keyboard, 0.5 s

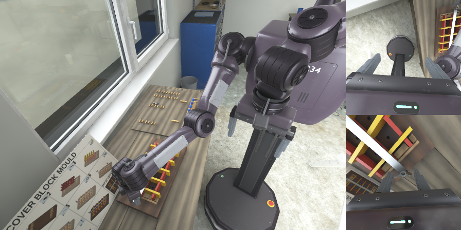R -199 760 343, 0 100 0, 46 0 -89, 52. L 190 375 305, 0 100 0, -80 0 60, 110. Base. Camera 854, -4 66 75, 100 5 0

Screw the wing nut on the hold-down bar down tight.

R> q44
